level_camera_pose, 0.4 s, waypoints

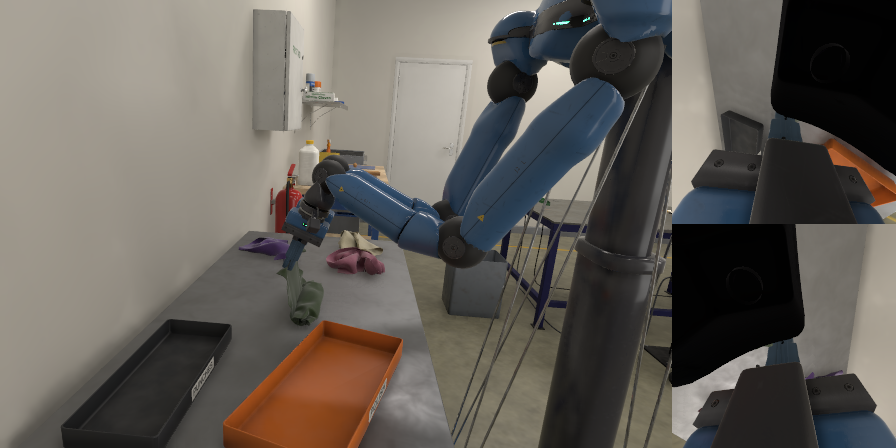R -80 335 1057, -37 93 3, -93 -37 7, 2. L -91 336 937, -37 93 3, 93 37 -8, 2. Base. Camera 469, 1 24 97, 100 -5 0
R480584514463593503407463507002 L477584484463593503593537492002 B500500500

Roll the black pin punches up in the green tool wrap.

R482582514461592503408461507002 L480582484462592503592538493001
